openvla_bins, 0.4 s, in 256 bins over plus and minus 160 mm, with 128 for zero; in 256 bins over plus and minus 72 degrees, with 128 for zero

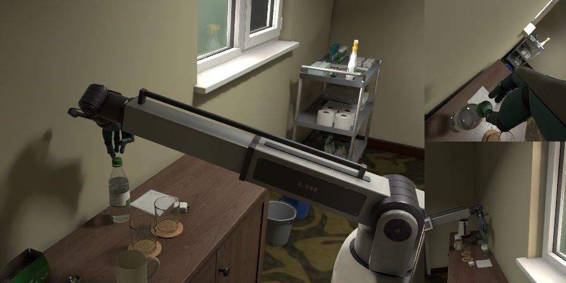R -295 30 1307, -4 91 41, 32 -38 87, 20, tips 15 30 122, 24 65 123, 6 65 123, -9 31 78, -18 32 70. Camera 806, 3 -92 -40

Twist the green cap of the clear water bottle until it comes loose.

127 128 128 128 133 130 55 128 128 128 128 128 128 128 128 128 128 128 128 128 128 128
